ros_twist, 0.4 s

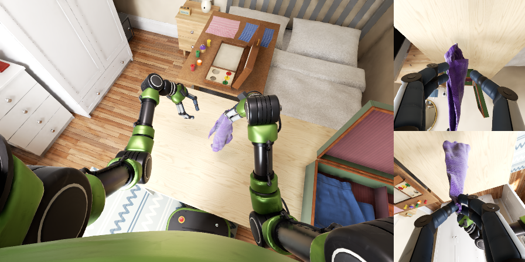R 508 -62 427, 24 41 -88, -87 50 0, 0, tips 0 -9 146, 12 6 148, -12 6 147. L 590 96 274, -28 -61 -74, 91 -42 0, 37, tips 0 28 146, 12 -26 147, -12 -27 147. Base. Head 8 62. Camera 98 10 1029, 46 7 -88, 14 -99 0

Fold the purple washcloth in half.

right_twist: {linear: {x: 0.000, y: 0.000, z: 0.000}, angular: {x: 0.00, y: 0.00, z: 0.00}}
right_gripper: {position: 0.000}
right_thumb: {thumb_x: 0.000, thumb_y: 0.000, thumb_z: 0.000}
right_index: {index_x: 0.000, index_y: 0.000, index_z: 0.000}
right_middle: {middle_x: 0.000, middle_y: 0.000, middle_z: 0.000}
left_twist: {linear: {x: 0.000, y: 0.000, z: 0.000}, angular: {x: 0.00, y: 0.00, z: 0.00}}
left_gripper: {position: 0.037}
left_thumb: {thumb_x: 0.000, thumb_y: 0.000, thumb_z: 0.000}
left_index: {index_x: 0.000, index_y: 0.000, index_z: 0.000}
left_middle: {middle_x: 0.000, middle_y: 0.000, middle_z: 0.000}
cmd_vel: {linear: {x: 0.000, y: 0.000}, angular: {z: 0.000}}
head: {pan: 0.00, tilt: 0.00}
